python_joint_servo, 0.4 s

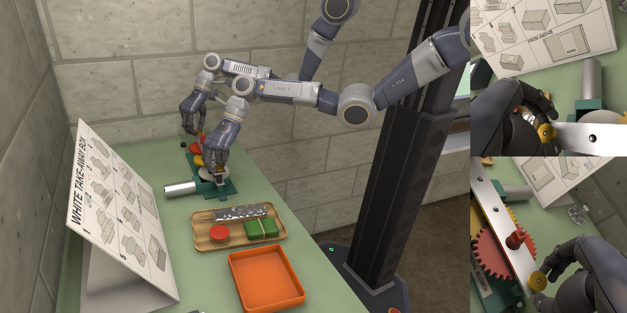R joints 53 26 -19 77 40 -82 -58, 485 -404 101, 0 0 -100, 90 43 0, 23, tips 16 28 124, 24 67 125, 6 64 125, -10 40 63, -21 39 56. L joints -56 49 14 41 -47 -77 76, 514 -155 101, 0 -1 -100, -91 -42 0, 25, tips 10 -25 124, 24 -64 125, 6 -66 125, -10 -40 62, -21 -39 56. Torso joints 689. Base. Camera 820 582 601, -38 -77 -51, -90 44 1
right.servo_j([0.917, 0.454, -0.330, 1.338, 0.691, -1.423, -1.018])
right.gripper.move(0.023)
right.move_thumb(0.016, 0.028, 0.124)
right.move_index(0.024, 0.067, 0.125)
right.move_middle(0.006, 0.064, 0.125)
right.move_ring(-0.010, 0.040, 0.063)
right.move_little(-0.021, 0.039, 0.056)
left.servo_j([-0.980, 0.850, 0.251, 0.708, -0.812, -1.350, 1.332])
left.gripper.move(0.025)
left.move_thumb(0.010, -0.025, 0.124)
left.move_index(0.024, -0.064, 0.125)
left.move_middle(0.006, -0.066, 0.125)
left.move_ring(-0.010, -0.040, 0.062)
left.move_little(-0.021, -0.039, 0.056)
torso.move(0.689)
base.move(0.000, 0.000, 0.000)

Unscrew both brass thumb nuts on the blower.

right.servo_j([0.956, 0.405, -0.319, 1.404, 0.696, -1.478, -1.065])
right.gripper.move(0.037)
right.move_thumb(0.016, 0.022, 0.124)
right.move_index(0.024, 0.074, 0.125)
right.move_middle(0.006, 0.073, 0.125)
right.move_ring(-0.010, 0.040, 0.064)
right.move_little(-0.021, 0.039, 0.058)
left.servo_j([-1.024, 0.808, 0.250, 0.787, -0.813, -1.418, 1.363])
left.gripper.move(0.038)
left.move_thumb(0.014, -0.021, 0.124)
left.move_index(0.024, -0.074, 0.125)
left.move_middle(0.006, -0.075, 0.125)
left.move_ring(-0.010, -0.040, 0.064)
left.move_little(-0.021, -0.039, 0.058)
base.move(0.000, 0.000, -0.001)
